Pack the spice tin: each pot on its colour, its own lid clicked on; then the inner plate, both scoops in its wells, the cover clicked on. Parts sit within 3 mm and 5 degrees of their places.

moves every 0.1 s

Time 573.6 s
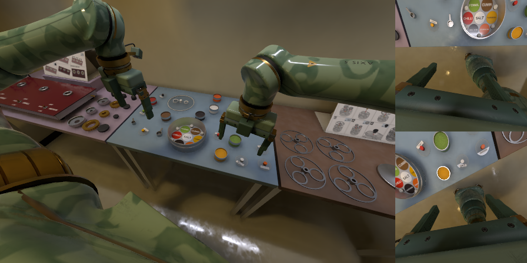C548 R533584313500600501587501451110e589521267 L453568333501600501587500451110e388532306

hold
B501501501
B504502504
R500500500 L500500500 B508504507
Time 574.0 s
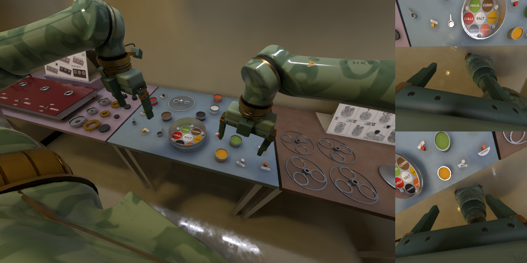C548 R533584313500600501587501451110e589521267 L453568333501600501587500451110e388532307

R500500501 B513506511
B517507514
B519509517
B522511520
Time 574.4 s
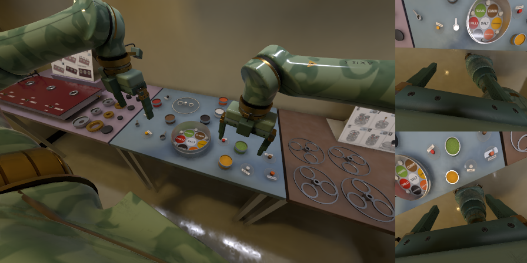C548 R533584313500600501587501451110e589521265 L453568333500600501587500451110e388532306

B525512523
B527513525
B528514525
B529514525
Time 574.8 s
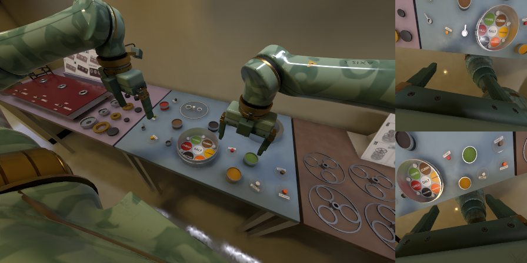C548 R533584313500600501587501451110e589521267 L453568333501600500587500451110e387532306

B529514525
B527513525
B526513523
B525512522
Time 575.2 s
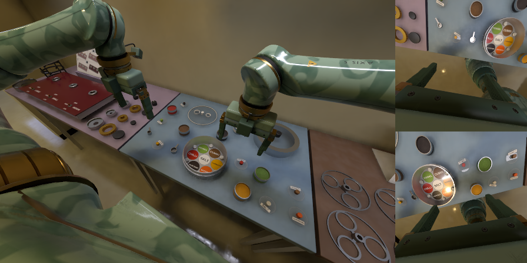C548 R533584313500600501587501451110e589521267 L453568333501600501587500451110e388532306

B522510519
B518509516
B515507513
B511505510
